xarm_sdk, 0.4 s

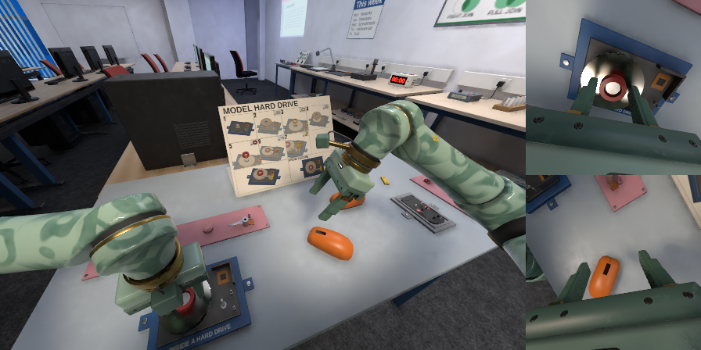R 477 -232 118, 10 40 -91, 97 -23 0, 75. L 377 89 47, 0 0 -100, 19 -98 0, 47. Base. Camera 223 -22 429, 77 -20 -61, -26 -97 0
right.set_servo_cartesian([476.8, -232.3, 118.4, 179.7, -24.6, 76.9])
right.set_gripper_position(579)
left.set_servo_cartesian([377.4, 89.3, 46.8, 179.8, 0.1, 10.9])
left.set_gripper_position(366)
base.move(0.0, 0.0, 0.0)

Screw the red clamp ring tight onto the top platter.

right.set_servo_cartesian([476.8, -232.5, 118.2, 179.7, -24.6, 76.9])
left.set_servo_cartesian([377.7, 89.2, 46.7, 179.8, 0.1, 59.8])
base.move(0.1, 0.1, 0.0)
